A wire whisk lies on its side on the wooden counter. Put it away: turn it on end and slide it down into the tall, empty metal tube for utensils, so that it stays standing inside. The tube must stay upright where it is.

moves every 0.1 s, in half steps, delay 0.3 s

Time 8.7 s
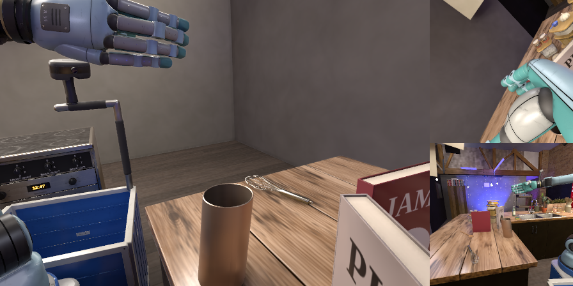C516 R477484358560515578578509438114t518487647i525624648m505625649r485625645l467623622e329485393

hold
R511510506496496499500t500503501i500496501m500496500r500496500l500497501
R529528516488488498500t500507501i500493501m500493500r500493500l500495503
R552548526480480496500t500510501i500491500m500490500r500490500l500493504
R571566534475474493500t500511500i500491500m500490500r500490500
R584572541471470492500t500510500i500491500m500489500r500490500l501494503
R591578544469468492500t500510500i500490500m500489500r500490500l500494502
R595576547469468492500t500510500i500489500m500489500r500490500l500493503
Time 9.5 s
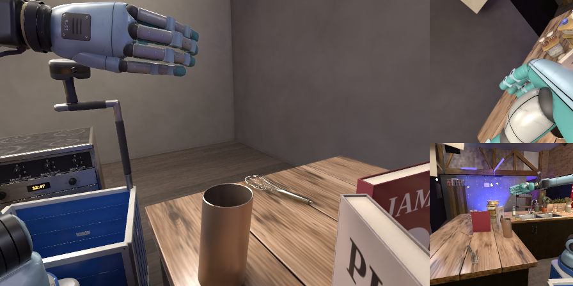C516 R484491362553522582584502445097t518498648i525613649m505614649r485614645l467615627e334483386

R599576546469468492500t500511500i500489500m500490500r500489500l500492502
R601576546469468492500t500510500i500490500m500490500r500489500l500490501
R601576546467468492500t500509500i500490500m500490500r500489500l500490500
R601576548467468492500t500507500i500495500m500495500r500495500l500490500
R603576549469468492500t500502500i500496500m500496500r500497500l500496500
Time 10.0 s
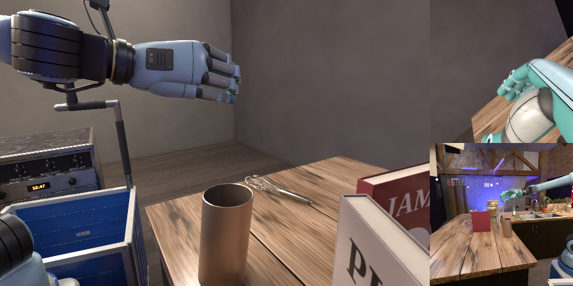C516 R504509372534540585594486469064t518515648i525596649m505597649r485597645l467602630e356479371

R602576550469468492500t500503500l500497500
R600576550469468492500t500506499i500495499m500497499
R598576550469468492500t500501500i500500499m500499500
R596576549469468492500i500501500
R592578551469470492500t500498500m500501500
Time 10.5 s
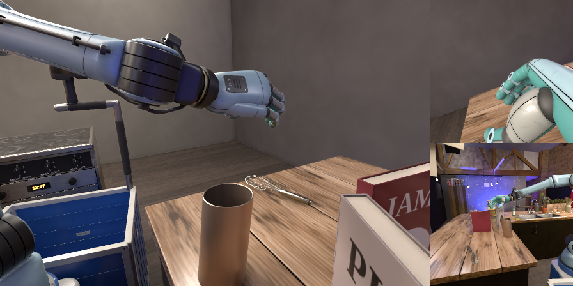C516 R525526382516559579597477498048t518523648i525588649m505589649r485591645l467593630e384480362

R588578550469470492500
R584580551469468492500
R580582550469468492500
R574584549467468490500
R568584550467470490500
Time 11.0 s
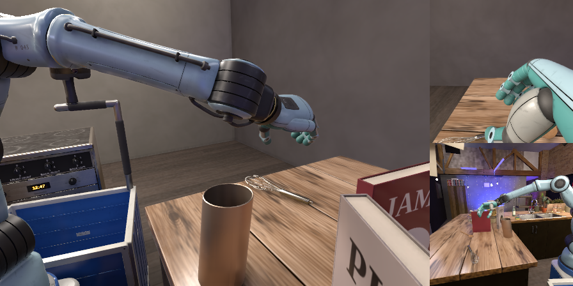C516 R545544393502576565593475527050t518522648i525589649m505589649r485590645l467593630e412488360

R560586548469470492500
R552588549469468492500
R543590549469468492500
R536590548469468492500
R526586544471472492500
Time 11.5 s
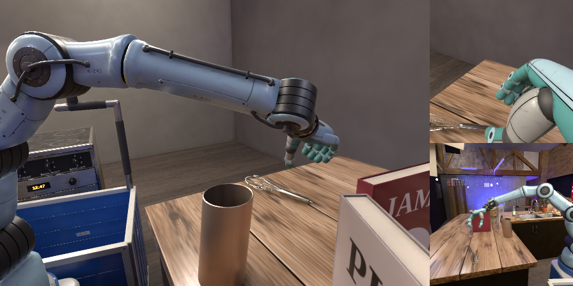C516 R559564402493590544581480555050t518522648i525589649m505589649r485590645l467593630e434498363

R515574536475476493500
R507552526483484495500
hold
hold
hold
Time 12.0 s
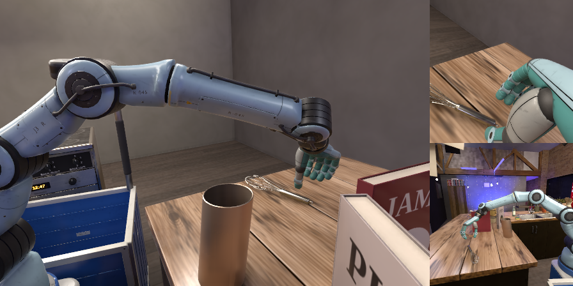C516 R564581410491597523567489573050t518522648i525589649m505589649r485590645l467593630e446507369

R500504502
R500522508
R499544518t500502500i500498500m500499500r500498500l500498500
R498558522t500505500i500495500m500496500r500495500l500495500
R497558524i500495500m500492500r500495500l500495500
R499548518t500504500i500495500m500496500r500495500l500495500
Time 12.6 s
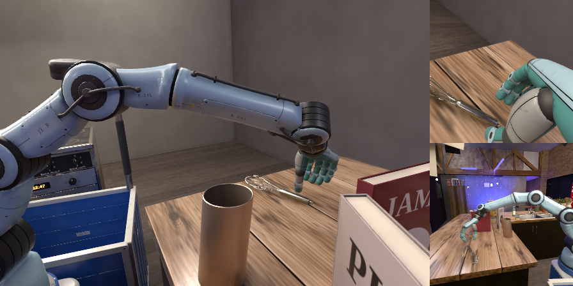C516 R564585412491597521566490574049t518522648i525589649m505589649r485590645l467593630e447509370

R497536514t500504500i500495500m500496500r500495500l500495500
R497526507m500497500r500496500l500496500
R497520504t500504500r500497500
R498512502t500508498i500495499
Rt499500500i500499500
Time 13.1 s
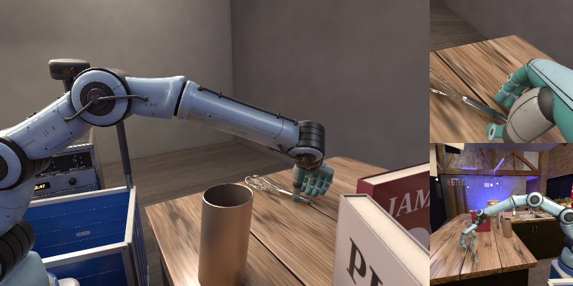C516 R564595416491597522566490574035t518528648i525581649m505582649r485582645l467584630e448511372

Rt500502500i500499500
Rt501510498i500495499m500497499
Rt500498501i500502500m500499500
Rt499497501i500500501r500498500l500498500
R500498500t499498502i500498501m500497501r500495500l500495500
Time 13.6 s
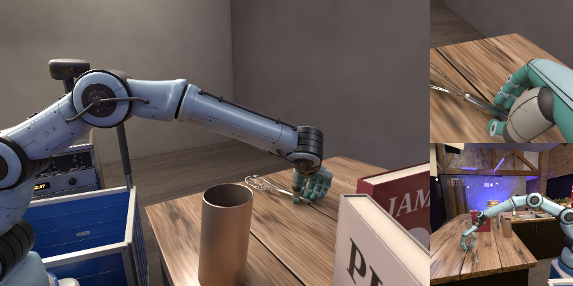C516 R564597416491597522566490574027t518534647i525578649m505580649r485580645l467583630e449512372

R500498498t499502501r500495500l500495500
Rt500503500i500494499m500496500r500495500l500495500
Rt500505500i500494500m500495500r500495500l500495500
Ri500495500m500495500r500495500l500495500
Rt500499500i500501500m500495500r500495500l500495500
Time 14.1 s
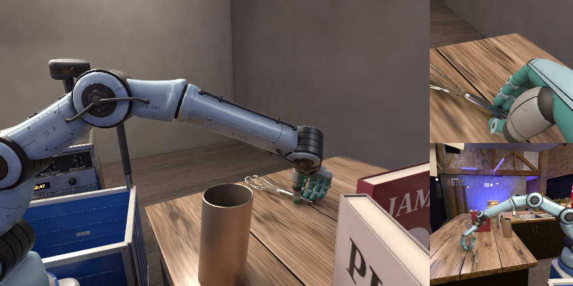C516 R564597416491597521566490574020t518537648i525574649m505576649r485575645l467578630e449512372

Rm500495500r500495500l500494500
Rt500505499i500496499m500500499r500495500l501495500
Rt500512497i500492498m500500499
Rt501518495i500491498m500499499r500498499
Rt500512497i500494499l500499500
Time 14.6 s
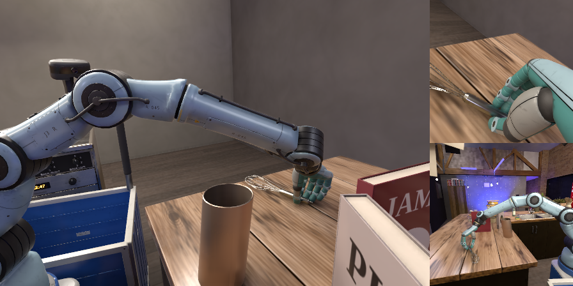C516 R564597416491597522566490574016t518537648i525572649m505570649r485568645l467570630e449512372

R500498500r500497499
R500486500i499493498r500498499
R498468500
R496436497497500495500
R493412495491500492500t500512497
